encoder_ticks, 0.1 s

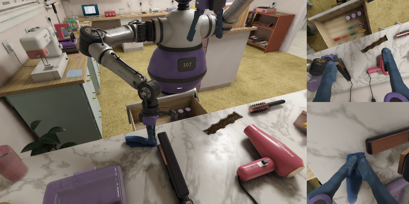R joints 101 47 -121 94 78 -57 -15, 577 -313 189, 31 -6 -95, 87 -38 31, 2. L joints 130 -5 -99 62 -49 98 -113, 439 -72 538, 0 0 -100, 0 100 0, 100. Torso joints 132. Camera 971 -383 694, -78 16 -61, 23 97 -3
3193,2579,667,3114,2939,1401,1881,2,3525,1992,924,2757,1487,3166,765,100,132

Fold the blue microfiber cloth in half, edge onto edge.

3191,2601,665,3113,2942,1403,1856,2,3525,1991,924,2755,1487,3167,764,100,132
